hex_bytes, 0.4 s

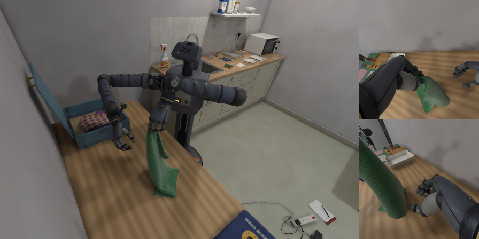R -203 699 640, 69 71 -14, -20 0 -98, 31, tips 15 24 125, 21 70 125, 4 70 125, -13 71 122, -27 72 110. L -80 527 590, -20 98 6, 28 0 96, 0, tips 16 -42 124, 22 -53 126, 3 -45 125, -13 -47 122, -28 -49 109. Base. Camera 1690, 5 62 78, 100 -9 0

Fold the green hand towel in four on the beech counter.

800800800800800800AC2800800800800800800800800800800800800800800800800800800800800800FFF800800800800800800800800800800800800800800800800800800
